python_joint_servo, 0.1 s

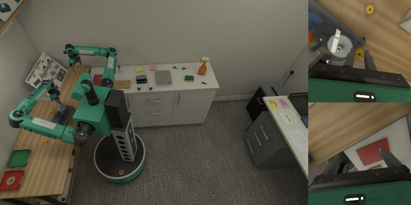R joints 115 79 -90 111 -77 111 -141, 457 -463 214, 0 0 -100, -8 -100 0, 110. L joints 116 6 -102 97 114 -78 115, 485 -92 141, 1 0 -100, 49 -87 1, 26. Torso joints 518. Base. Camera -553 720 1406, 13 -60 -79, -98 -20 0
right.servo_j([1.998, 1.378, -1.564, 1.934, -1.337, 1.930, -2.466])
right.gripper.move(0.110)
left.servo_j([2.016, 0.107, -1.785, 1.693, 1.987, -1.364, 2.012])
left.gripper.move(0.026)
torso.move(0.518)
base.move(0.000, 0.000, 0.000)

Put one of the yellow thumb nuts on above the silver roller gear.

right.servo_j([1.998, 1.379, -1.564, 1.936, -1.337, 1.930, -2.465])
left.servo_j([1.961, 0.114, -1.732, 1.691, 1.938, -1.419, 1.525])
left.gripper.move(0.000)
